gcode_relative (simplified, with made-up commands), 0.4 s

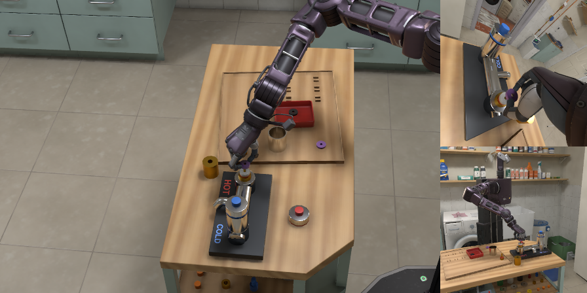R 500 -291 105, 0 0 -100, 96 29 0, 12, tips 14 22 91, 14 55 92, 6 38 52, -8 35 47, -18 35 42. Base. Camera 885 755 1319, -21 -67 -72, -93 35 -6

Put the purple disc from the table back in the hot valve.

G91 G1 X0.1 Y-0.1 Z-11.7 A0.0 B0.0 C0.0 S0.0
